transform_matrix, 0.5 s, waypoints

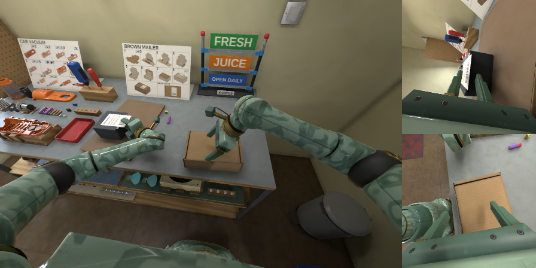R 457 21 909, 2 49 -87, 100 5 5, 94. L 552 415 872, 47 87 -15, -9 -12 -99, 30. Base. Head 8 50. Camera 155 11 1336, 64 9 -77, 14 -99 0
right matrix: -0.068 0.998 0.017 0.457 0.867 0.051 0.495 0.021 0.493 0.048 -0.869 0.909; gripper: 0.094
left matrix: 0.877 -0.087 0.473 0.552 -0.480 -0.118 0.869 0.415 -0.020 -0.989 -0.146 0.872; gripper: 0.030
base: 0.000 0.000 0.000
head: 0.140 0.874

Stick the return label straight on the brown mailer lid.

right matrix: -0.068 0.998 0.016 0.457 0.867 0.051 0.495 0.021 0.493 0.048 -0.869 0.909
left matrix: 0.877 -0.087 0.473 0.553 -0.480 -0.119 0.869 0.415 -0.020 -0.989 -0.146 0.872; gripper: 0.000
